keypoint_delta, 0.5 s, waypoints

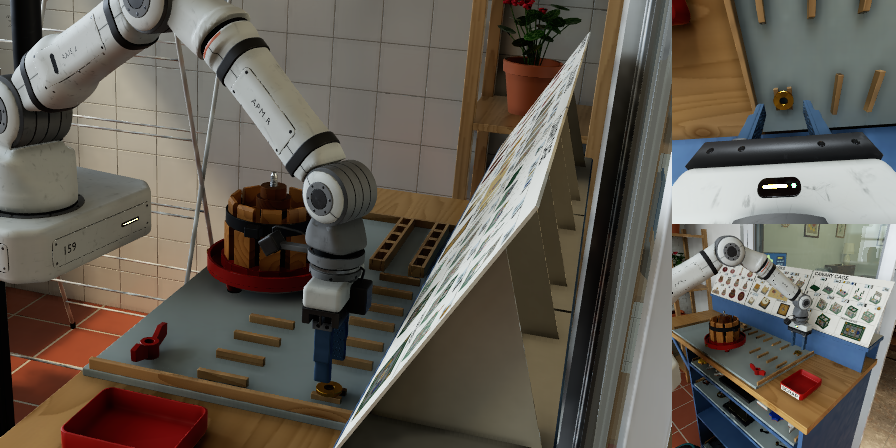R 24 542 1022, 1 100 0, 29 0 96, 54. Base. Camera 604, 2 33 94, 100 -6 0

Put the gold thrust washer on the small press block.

R501529500 B500500500
